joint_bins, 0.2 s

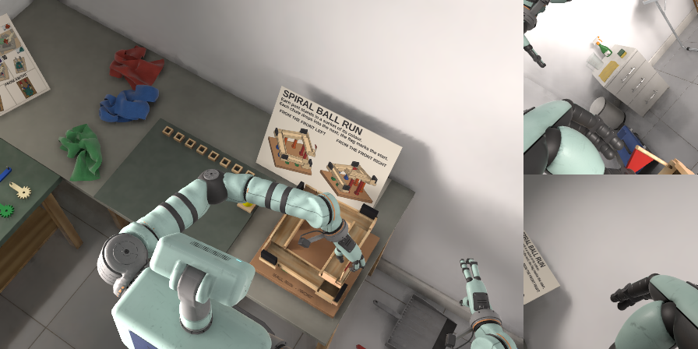R joints 1 68 35 101 126 -69 -13, 457 -463 1133, 50 29 -82, 71 41 58, 81, tips 13 -10 103, 18 89 104, 3 90 105. L joints 85 11 -60 81 103 -72 7, 403 -200 1016, 1 -7 -100, 8 99 -7, 21, tips 13 -21 104, 18 -54 106, 3 -54 106. Torso joints 264. Base. Camera -203 -299 2501, 42 25 -87, 53 -85 1

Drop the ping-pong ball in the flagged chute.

128 128 128 128 128 128 128 255 128 128 128 128 128 128 128 128 128 134 130 131 128 134 124 131 81 128 125 128 128 128 128 128 128 128 128 128 128 128
